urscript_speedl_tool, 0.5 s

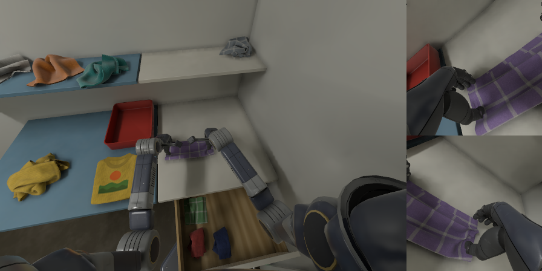R 23 637 437, -7 100 3, -8 -3 100, 53, tips 15 28 124, 20 95 125, 4 97 125, -13 97 121, -28 96 107. L -175 664 425, 8 100 3, 7 3 -100, 53, tips 15 -26 125, 21 -94 125, 4 -95 125, -12 -95 121, -27 -93 108. Base. Head -10 52. Camera 1441, 0 79 61, 100 0 0

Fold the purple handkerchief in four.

speedl(in_tool([0.007, 0.019, 0.002, -0.02, 0.00, -0.07]), a=5) # right
rq_move(159) # right
set_thumb([0.000, -0.010, 0.000]) # right
set_index([0.001, -0.036, 0.001]) # right
set_middle([0.000, -0.036, 0.000]) # right
set_ring([0.000, -0.036, 0.000]) # right
set_little([0.000, -0.033, 0.001]) # right
speedl(in_tool([0.000, 0.000, 0.000, 0.00, 0.00, 0.00]), a=5) # left
rq_move(111) # left
set_thumb([0.000, 0.000, 0.000]) # left
set_index([0.000, 0.000, 0.000]) # left
set_middle([0.000, 0.000, 0.000]) # left
set_ring([0.000, 0.000, 0.000]) # left
set_little([0.000, 0.000, 0.000]) # left
set_base([0.000, 0.000, 0.000])
set_head([0.00, 0.00])
